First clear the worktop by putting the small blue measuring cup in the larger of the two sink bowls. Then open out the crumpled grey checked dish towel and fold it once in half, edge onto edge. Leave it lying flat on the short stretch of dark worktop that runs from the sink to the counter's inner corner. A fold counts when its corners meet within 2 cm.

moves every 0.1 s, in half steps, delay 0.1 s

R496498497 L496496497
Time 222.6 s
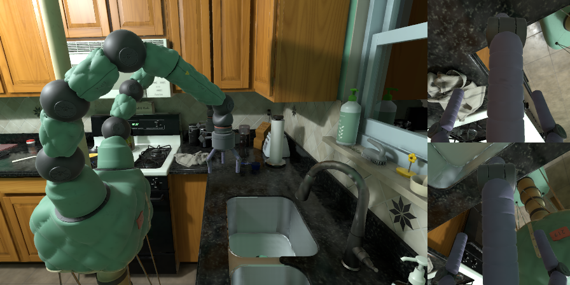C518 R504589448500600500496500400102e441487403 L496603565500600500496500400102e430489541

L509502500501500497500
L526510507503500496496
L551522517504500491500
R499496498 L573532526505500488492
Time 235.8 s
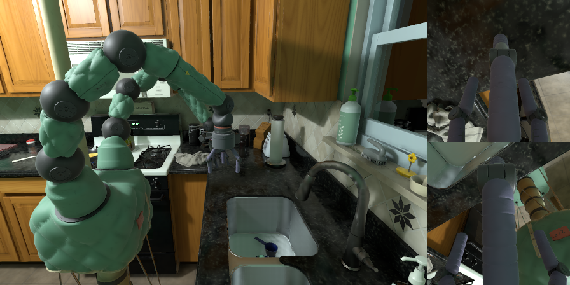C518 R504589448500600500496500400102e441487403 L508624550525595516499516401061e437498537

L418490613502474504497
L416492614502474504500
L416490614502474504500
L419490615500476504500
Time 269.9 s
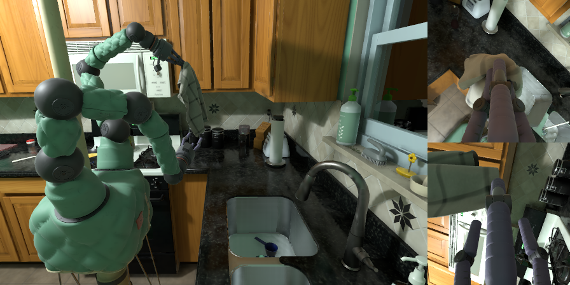C518 R472579520531466589566575506058e436525425 L464492536575553539566435461005e346495545

R510472529
R505480518
hold
hold
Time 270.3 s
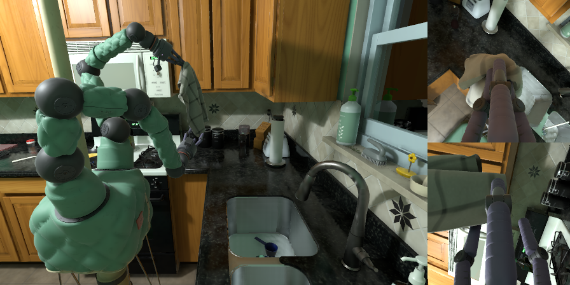C518 R474576524532466588566575506058e435523428 L464492536575553539566435461005e346495545

hold
R503494496500500500487
R506494495500498500460
R506494495500498500460
R504494494500498500460
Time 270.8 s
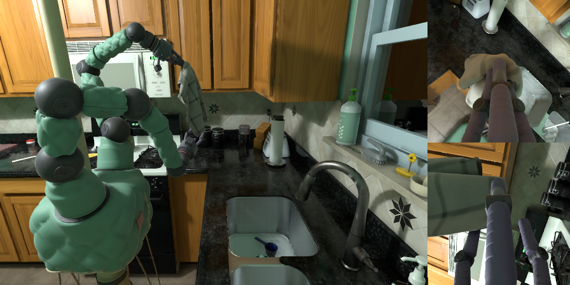C518 R475575524531466589566575506057e435523428 L464492536575553539566435461005e346495545

R500496496500500500460
R498496496500500500463
hold
hold
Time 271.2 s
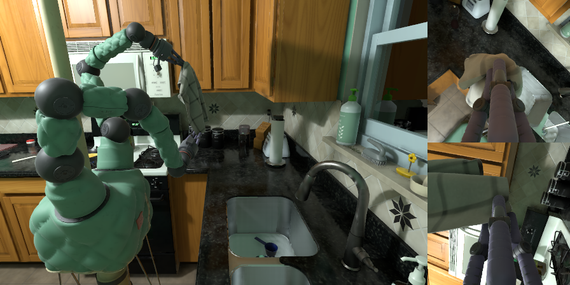C518 R476575524531466589566575506018e435522427 L464492536575553539566435461005e346495545

hold
hold
hold
hold
hold
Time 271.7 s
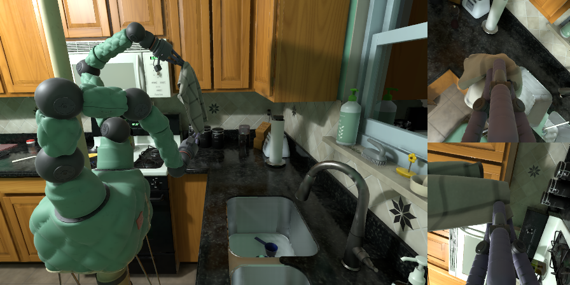C518 R476575524531466589566575506004e435522427 L464492536575553539566435461005e346495545

hold
hold
hold
hold
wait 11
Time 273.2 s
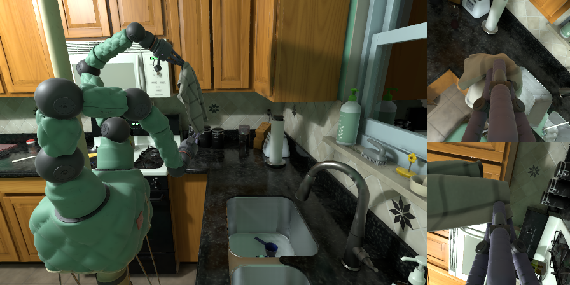C518 R476575524531466589566575506004e435522427 L464492536575553539566435461005e346495545

hold
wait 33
R496488493504496512500 L509500500
R495480489505490524500 L522506504499502498500
R493466481508482543500 L541512511497502499500
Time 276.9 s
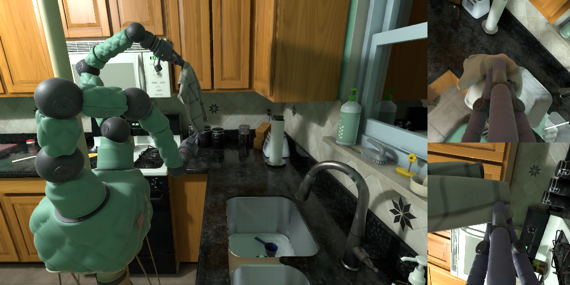C518 R476575524531466589564576507004e435522427 L465492536575553539566435461005e346494544

R492460475512476559500 L554516513496502497500
R490450471514470572500 L567520518496502497500
R489446470515466578500 L573522521496504496500
R489442470515466582500 L579526523
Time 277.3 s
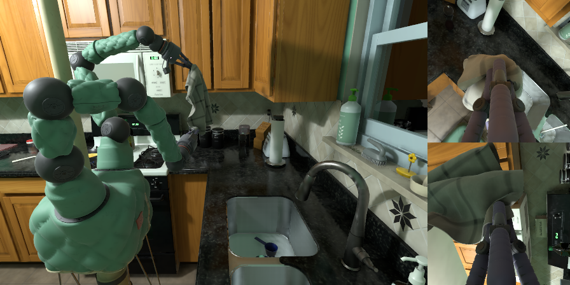C518 R475568520529471591531593520004e434515422 L475496539576554537565434462005e346487534

R489442470514468585500 L577526524496504497500
R489440470512470586500 L575528525496504497500
R486438469508474588500 L572530527
R485434470504478588500 L569532530499504498500
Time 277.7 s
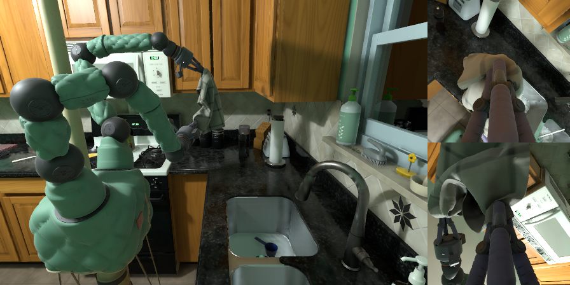C518 R473559515525477594479594528004e431504414 L489501544577554534563433462005e354479524

R483432471499480588500 L565534532501504502540
R483432471494482590500 L562536534501502502540
R483432471490484590500 L557538534502502504540
R483430471487488589500 L556540535500502504540
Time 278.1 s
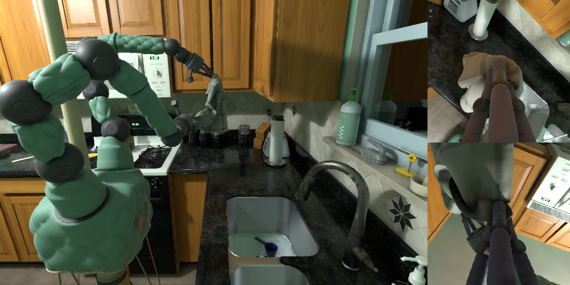C518 R471548510522491597433570522004e423491404 L500508550577555532563433461008e365474521

R483428471485492590500 L552540537500504504540
R484426472484496589500 L547536539498506505540
R486426476485498586500 L541534542496506506522
R487428479486502579500 L537528542495508507500
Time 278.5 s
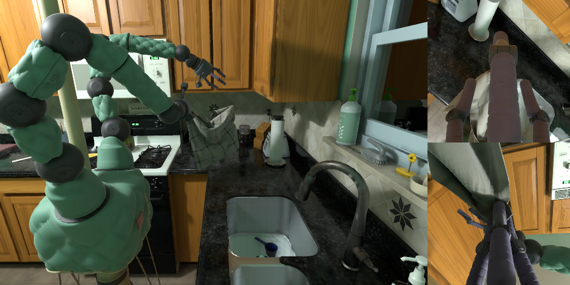C518 R469538506518507598407534515004e413480394 L509514555576557530565435460067e376471521

R490432480486506574500 L531524540495508507500
R491432482486508570500 L527522540493510508500
R492434484486510565500 L522520538493510508500
R491434487486510561500 L519518538491510509500
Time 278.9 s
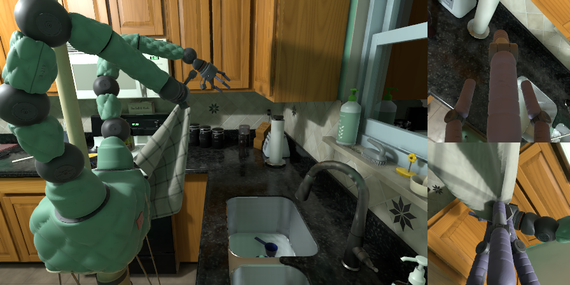C518 R467525503513525596402488516004e406472387 L516520564575562523566437459070e386470523

R493436486485512559500 L514516538491512509500
R493436486485514559500 L510520538489514510500
R492436484485514559500 L504524538490516512500
R492434484485516559500 L493530539487518513500
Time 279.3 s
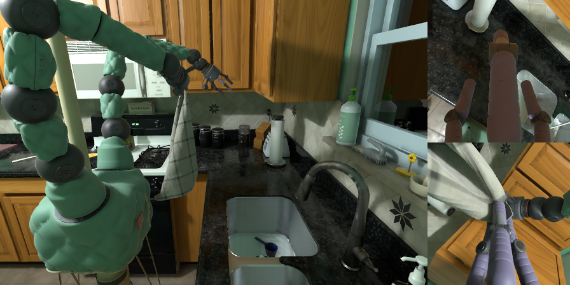C518 R466515501509537593413458525004e402469384 L518524570572568514566438458070e394471526

R490434480483518556500 L468548539481526516500
R490436480483520551500 L438566533473534518500
R491450482488516538500 L411574514469540518500
R491466487492512524500 L394572490468542516500
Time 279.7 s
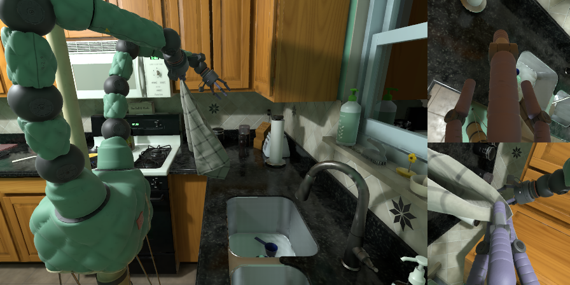C518 R465504498505547588433436538004e400467383 L513534577565575495566440455070e401473530

R494482492496506513500 L389570466470542515500
R495490494 L388570451470540515500
L388568442470540515500
L389564440470538515500
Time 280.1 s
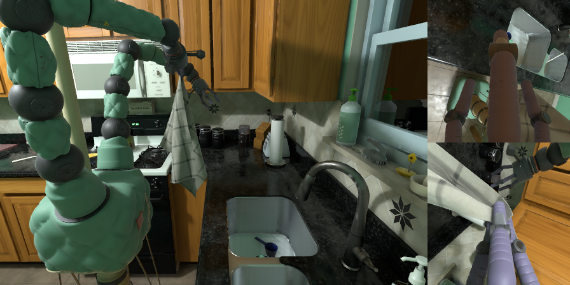C518 R465501497504550586440432542004e400467383 L495546573554577466560436451070e401475534

L388560433470536515500
L391556425471534517500
L392550414471532517500
L395546407470532520500
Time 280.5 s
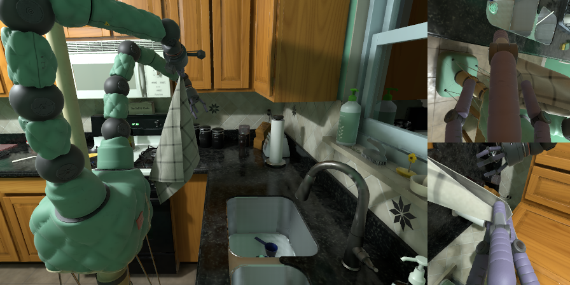C518 R465501498504550586440432542004e400467383 L477556562539573443555432451070e401476535

L396542405470530520500
L400542407472530521500
L408538414475526517500
L418532427479524515500
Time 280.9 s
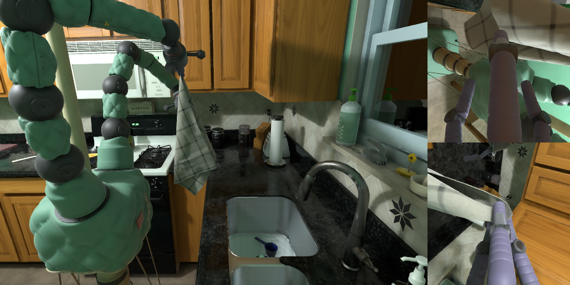C518 R465501497504550586440432542004e400467383 L460564547521564426554430454070e400477535

L437524442484518513500
L454516458488514511500
L472508476
L485502488
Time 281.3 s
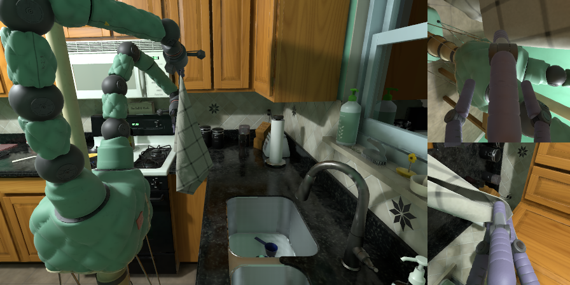C518 R465501498504550586440432542004e400467383 L450568538510558419555429456070e400477536

hold
hold
hold
hold
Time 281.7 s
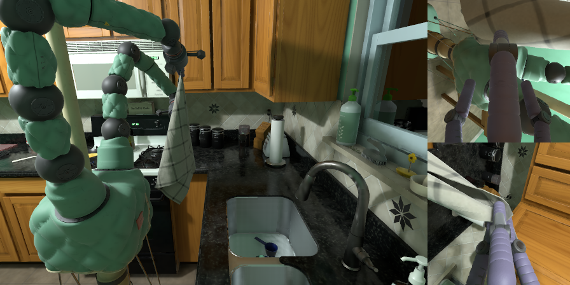C518 R465501498504550586440432542004e400467383 L449569537508557418555429456070e400477536

hold
R496496496
L497498499
hold
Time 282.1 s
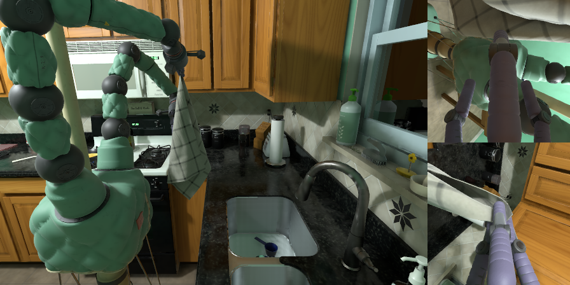C518 R465501497504550586440432542004e400467383 L449569537508557418555429456070e400477536

hold
hold
hold
hold
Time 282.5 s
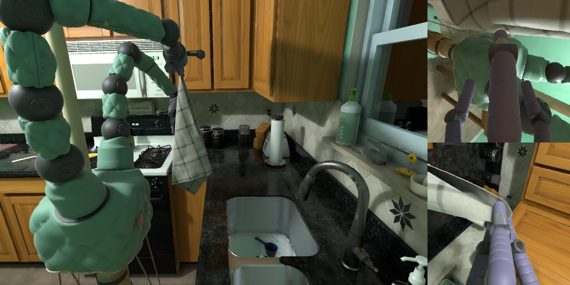C518 R465501497504550586440432542004e400467383 L449569537508557418555429456070e400478536

hold
hold
hold
hold
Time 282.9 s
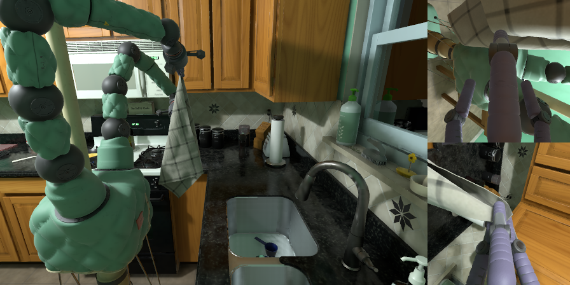C518 R465501497504550586440432542004e400467383 L449569537508557418555429456070e400478536

hold
hold
hold
hold
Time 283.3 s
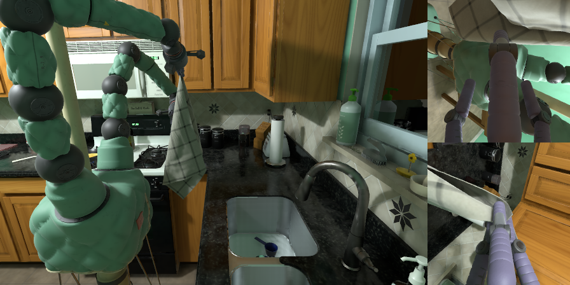C518 R465501497504550586440432542004e400467383 L449569537508557418555429456070e400478536

hold
hold
hold
hold
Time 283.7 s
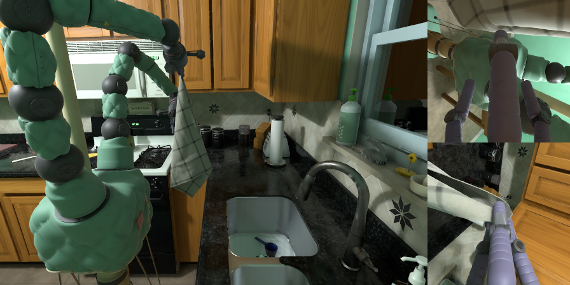C518 R465501497504550586440432542004e400467383 L449569537508557418555429456070e400478536

hold
hold
hold
hold
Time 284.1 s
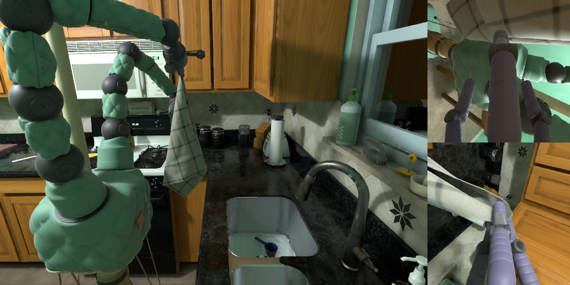C518 R465501497504550586440432542004e400467383 L449569537508557418555429456070e400478536

hold
hold
hold
hold
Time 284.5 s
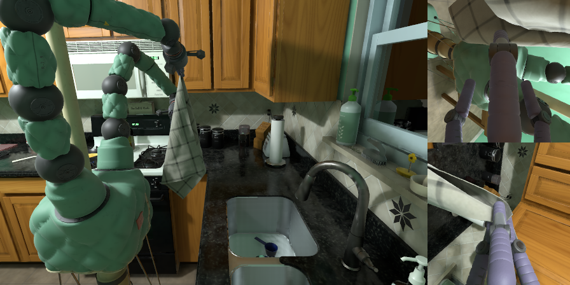C518 R465501497504550586440432542004e400467383 L449569537508557418555429456070e400478536

hold
hold
hold
hold
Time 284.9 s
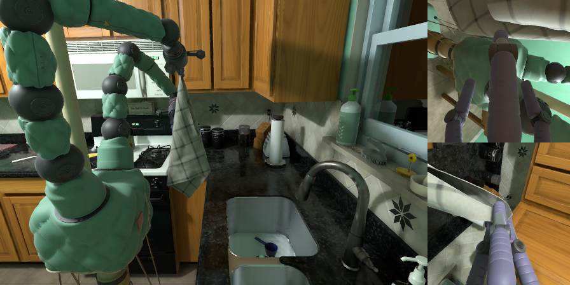C518 R465501497504550586440432542004e400467383 L449569537508557418555429456070e400478536

hold
hold
hold
hold
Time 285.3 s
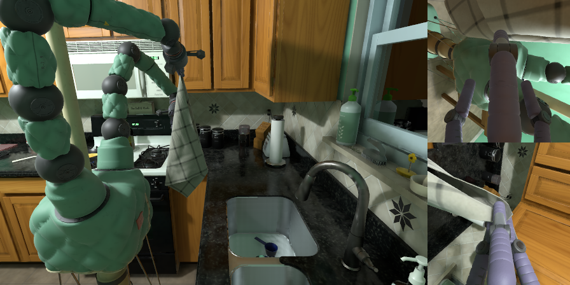C518 R465501497504550586440432542004e400467383 L449569537508557418555429456070e400478536

hold
hold
hold
hold
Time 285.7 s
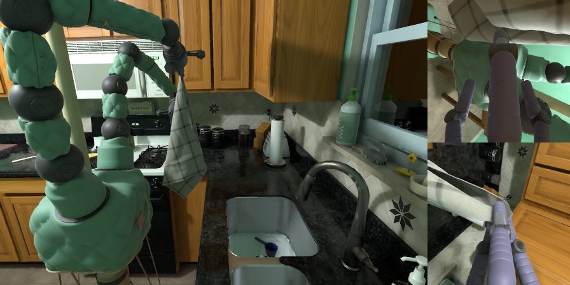C518 R465501497504550586440432542004e400467383 L449569537508557418555429456070e400478536

hold
hold
hold
hold
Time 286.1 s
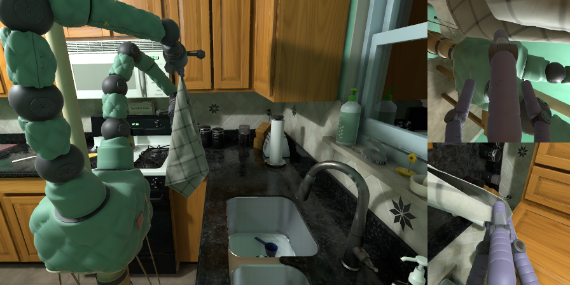C518 R465501497504550586440432542004e400467383 L449569537508557418555429456070e400478536

hold
hold
hold
hold
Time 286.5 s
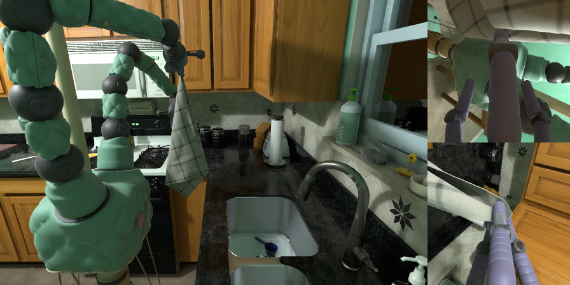C518 R465501497504550586440432542004e400467383 L449569537508557418555429456070e400478536

hold
hold
hold
hold
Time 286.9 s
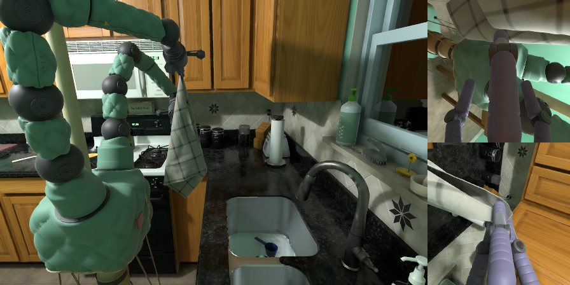C518 R465501497504550586440432542004e400467383 L449569537508557418555429456070e400478536

hold
hold
hold
hold
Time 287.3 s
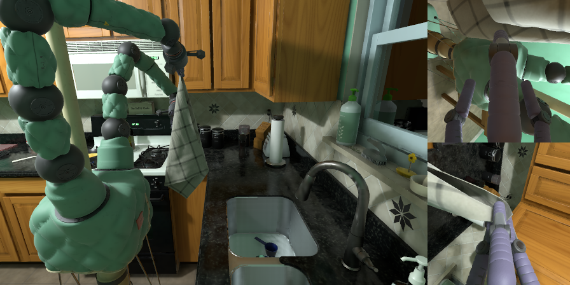C518 R465501497504550586440432542004e400467383 L449569537508557418555429456070e400478536

hold
hold
hold
hold
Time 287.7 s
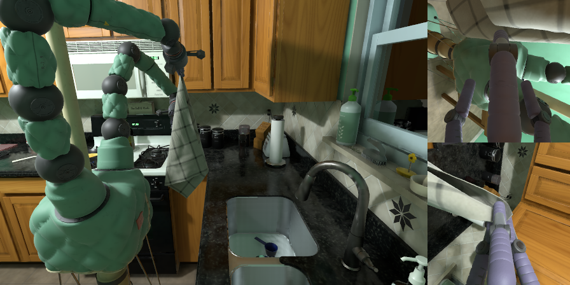C518 R465501497504550586440432542004e400467383 L449569537508557418555429456070e400478536

hold
hold
hold
R496498497499494494500
R495498498496486488500
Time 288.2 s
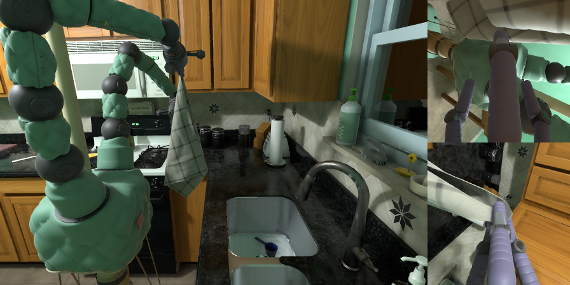C518 R465501497504550586440432542004e400467383 L449569537508557418555429456070e400478536

R495498498491478482500
R495498498489474479500
R493498499487468475500
R492498497485462470500
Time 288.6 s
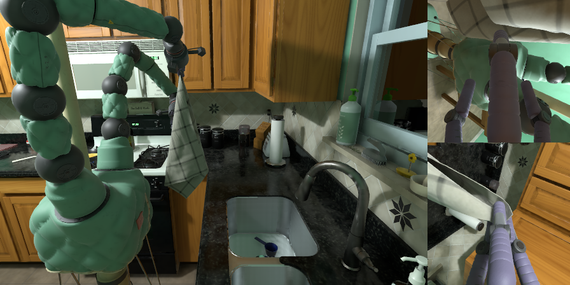C518 R464501498499554584428441537004e402467385 L449569537508557418555429456070e400478536

R490498498482456464500
R490498498480452461500
R491500500479450459500
R493500499478448457500
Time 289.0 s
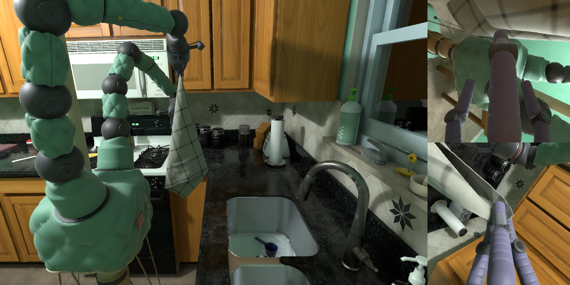C518 R463502498491564576410461521004e406467389 L449569537508557418555429456070e400478536

R493500499478446457500
R493500499478446457500
R492498497478444457500
R492498497480444456500
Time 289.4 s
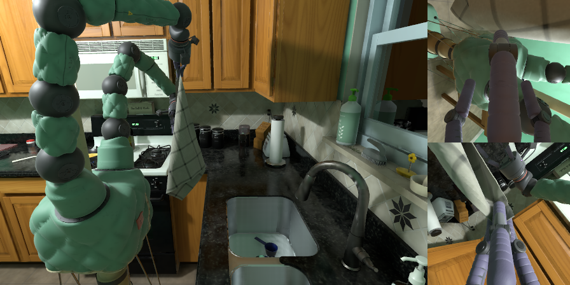C518 R463502498486576564401486495004e410467396 L449569537508557418555429456070e400478536

R492500497481442458500
R495500498485442461500
R493500499486438464500
R495498498490436467500
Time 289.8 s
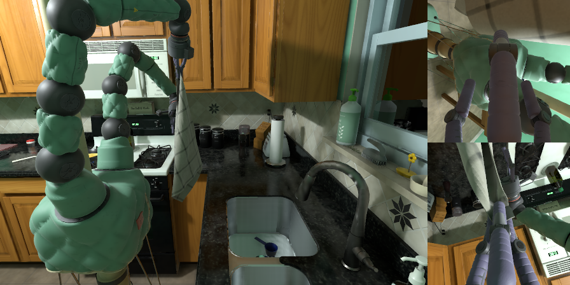C518 R462503498486585550408508462004e413468403 L449569537508557418555429456070e400477536

R493498499491434469500
R493498499495434471500
R492500497493434472500
R492500497494434474500
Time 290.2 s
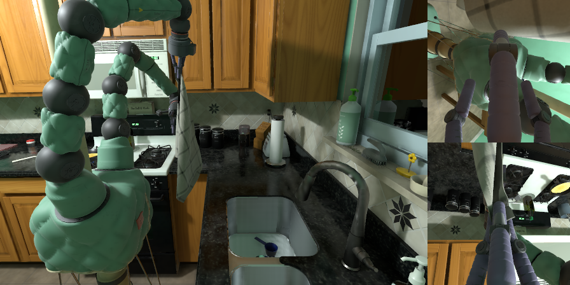C518 R461503498485590541428519433004e415469408 L449569537508557418555429456070e400477536

R492500497494432474500
R493498499495432473500
R495500498495432473500
R495498498495432473500
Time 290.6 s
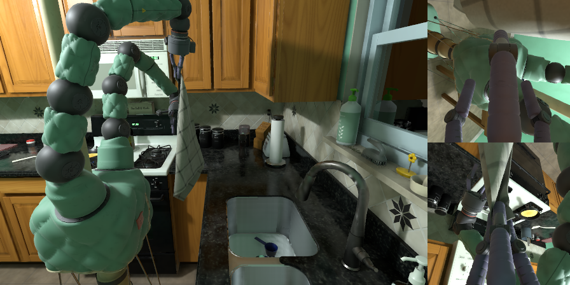C518 R461503499485594531468525409004e416470413 L449569537508557418555429456070e400477536

R495498498496432475500
R495498498497430477500
R495498498500430478500
R496498497501430479500
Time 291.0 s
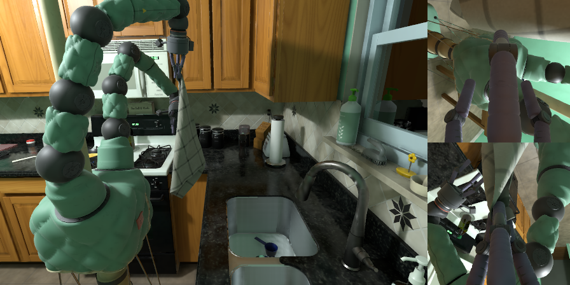C518 R460503499488596524505525403004e417470417 L449569537508557418555429456070e400477536

R496498497504430480500
R496498497504430482500
R496496497505430484500
R496496497505430484500 L500496496502500499497
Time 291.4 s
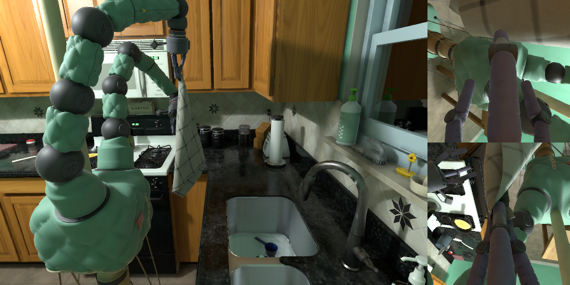C518 R460503499490597521551523417004e417471419 L449569537508557418555429456070e400477536

R496496497504434487500 L512496492504494500497
R496498497504440487500 L529498486507488501500
R498498496504448489500 L546500479513482503500
R498498496504456489500 L554500475515478504494
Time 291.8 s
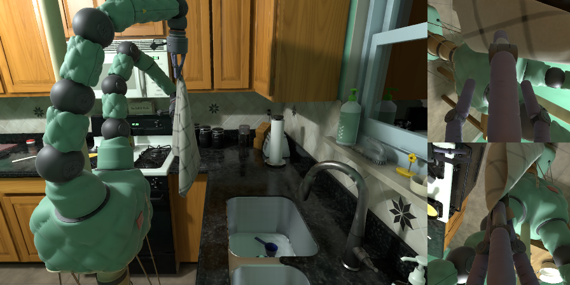C518 R460503499490598519577520439004e417471420 L451569537510559420556430456069e400477535

R498496496503462492500 L554500475517478503500
R496496496504470494500 L549498477514478502500
R496496497502476495500 L537498484512482501500
R496498497503484496500 L527498487507486501500
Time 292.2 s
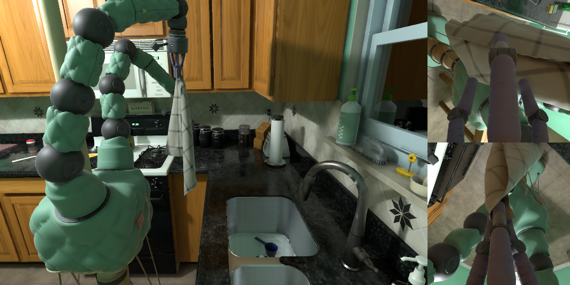C518 R460503499490598519591516461004e417471420 L462569533519567428563436457063e398475531

R496498497501490497500
hold
R496496497
hold
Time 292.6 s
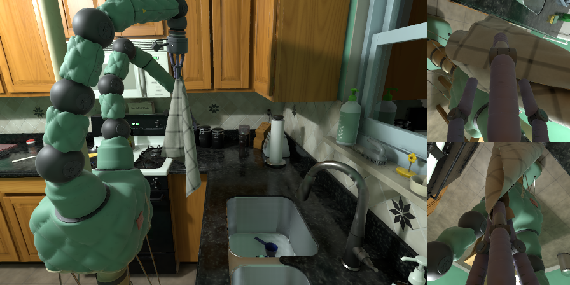C518 R460504499491598519593515467004e417471420 L464570532522568430566437459063e397474530

hold
hold
hold
hold
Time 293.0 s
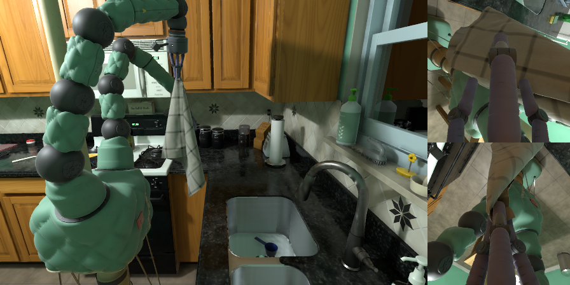C518 R460503499491598519593515467004e417471420 L464570532522568430566437459063e397474530

hold
hold
hold
hold
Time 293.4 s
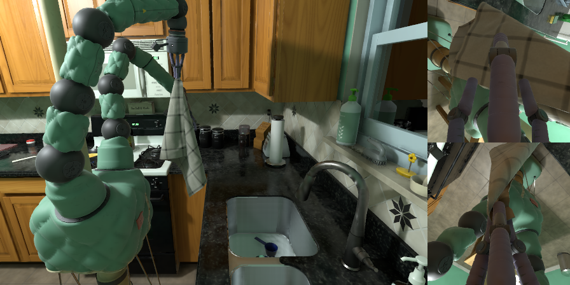C518 R460503499491598519593515467004e417471420 L464570532522568430566437459063e397474530

hold
hold
hold
hold
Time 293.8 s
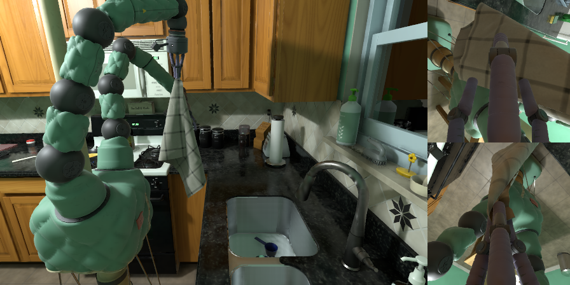C518 R460503499491598519593515467004e417471420 L464570532522568430566437459063e397474530

hold
hold
hold
hold
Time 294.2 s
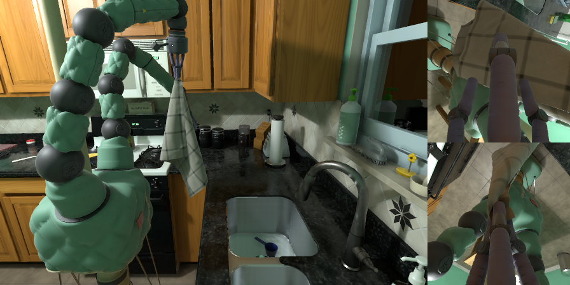C518 R460503499491598519593515467004e417471420 L464570532522568430566437459063e397474530

hold
hold
hold
hold
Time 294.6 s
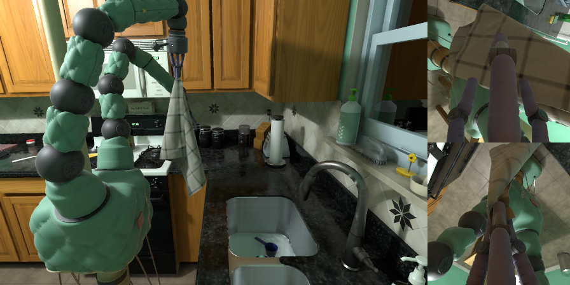C518 R460503499491598519593515467004e417471420 L464570532522568430566437459063e397474530

hold
hold
hold
hold
